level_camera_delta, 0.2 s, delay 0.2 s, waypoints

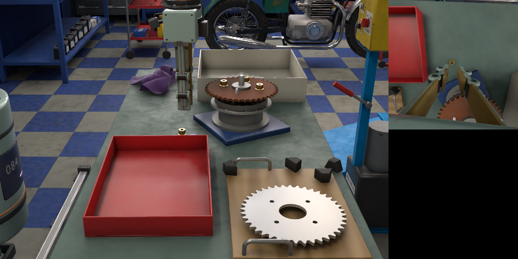R -29 460 1231, 1 100 0, 14 0 99, 27. Camera 561, 0 41 91, 100 1 0

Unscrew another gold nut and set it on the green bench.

R539445522501577500500
